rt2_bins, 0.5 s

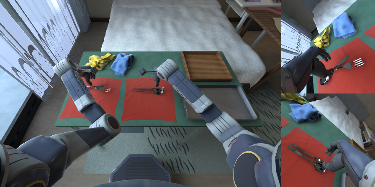R 542 -94 876, -2 0 -100, 100 0 -2, 30, tips 15 24 124, 23 70 125, 7 69 125, -10 40 66, -22 39 60. L 560 295 867, -2 0 -100, -100 0 2, 33, tips 15 -23 124, 24 -71 125, 6 -71 125, -10 -40 66, -21 -39 59. Base. Head 0 57. Camera 72 0 1452, 56 0 -83, 0 -100 0

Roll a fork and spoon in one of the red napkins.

0 148 105 128 128 130 128 175 128 128 128 128 128 128 128 128 128 128 128 128 128 128 128 142 75 138 128 131 128 193 128 121 127 128 131 128 128 130 128 128 127 126 128 128 126 128 128 128 128 128
